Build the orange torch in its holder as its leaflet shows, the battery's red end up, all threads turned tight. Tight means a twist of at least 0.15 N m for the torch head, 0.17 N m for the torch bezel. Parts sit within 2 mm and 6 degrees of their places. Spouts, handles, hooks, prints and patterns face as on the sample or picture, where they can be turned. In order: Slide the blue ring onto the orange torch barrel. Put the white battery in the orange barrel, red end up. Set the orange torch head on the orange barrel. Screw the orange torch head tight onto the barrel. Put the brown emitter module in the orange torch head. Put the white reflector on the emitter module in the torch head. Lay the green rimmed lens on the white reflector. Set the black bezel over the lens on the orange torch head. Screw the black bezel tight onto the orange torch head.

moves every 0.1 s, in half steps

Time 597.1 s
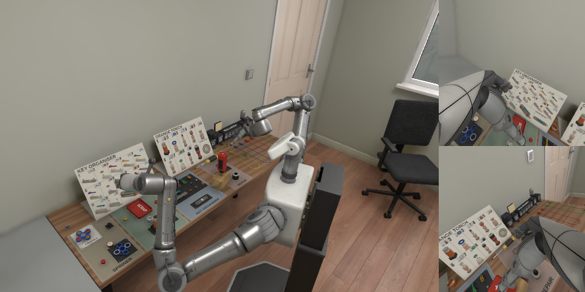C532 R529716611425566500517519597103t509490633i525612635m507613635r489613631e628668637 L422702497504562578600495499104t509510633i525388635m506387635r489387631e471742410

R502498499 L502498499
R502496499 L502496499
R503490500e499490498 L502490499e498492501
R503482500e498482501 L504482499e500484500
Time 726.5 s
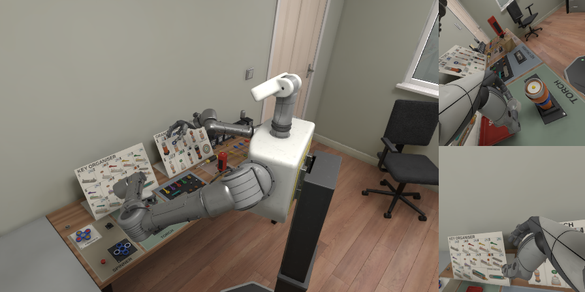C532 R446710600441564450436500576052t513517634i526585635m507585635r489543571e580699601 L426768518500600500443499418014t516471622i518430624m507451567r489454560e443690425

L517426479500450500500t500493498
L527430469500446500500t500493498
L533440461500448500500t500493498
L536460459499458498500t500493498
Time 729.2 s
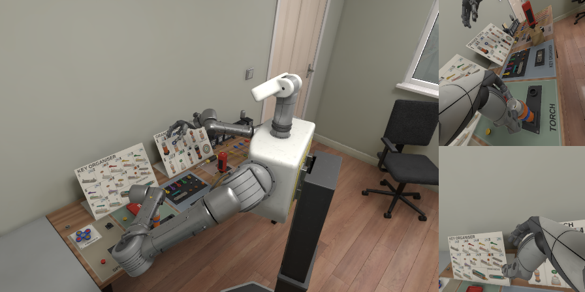C532 R446710600441564451436500577052t513517634i526585635m507585635r489543571e580699601 L437759507502600500491501400014t516471621i518430623m507451567r489454560e447694396

Lt499493499i501507498
Lt499493499
Lt499492498
Lt499492498
Rt500497501i499504501m500495498 Lt499492498
Rt498489502i496513502m499481488 Lt499493499
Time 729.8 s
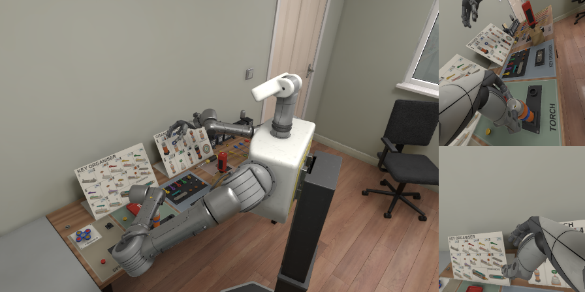C532 R446710600441564451436500577053t513515634i525588636m507581633r489543571e580699601 L437759507502600501491501400014t516471621i518430623m507451567r489454560e447694396

Rt497480501i495522500m499467469 Lt499493499
Rt497478499i494521498m500470455 Lt499493498
Rt498485498i494513497m501485463 Lt499492498
Rm501496479 Lt499492498
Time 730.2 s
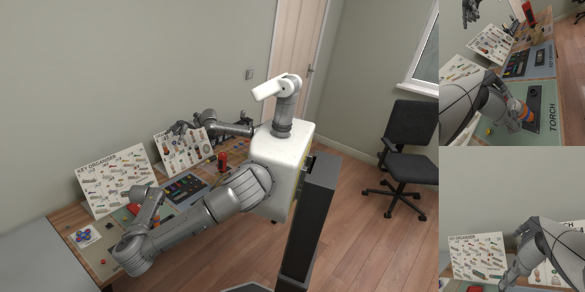C532 R446710600441564451436500577071t509492634i518611635m506548589r489543571e580699601 L437759507502600501491501400014t516471621i518430623m507451567r489454560e447694396

Rm500499492 Lt499493499
Lt499493499
Lt499493498
Lt499492498
L502498499t499492498
Lt498493499
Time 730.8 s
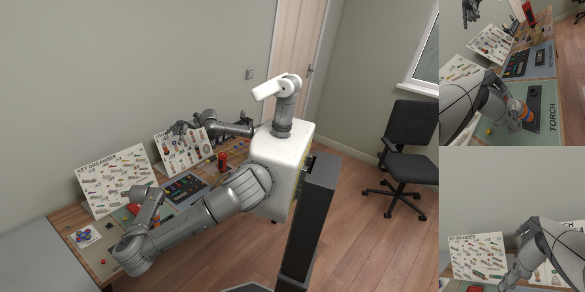C532 R446710600441564451436500577073t509490633i516612634m506547581r489543571e580699601 L437759507502600500491501400014t516471621i518430623m507451567r489454560e447694396

Lt498493499
L500500497t498493499
L502498499t498492498
Lt498492498
Lt498492498
Lt498492498
R504496499t501505501i500494501 Lt499495499i501505499
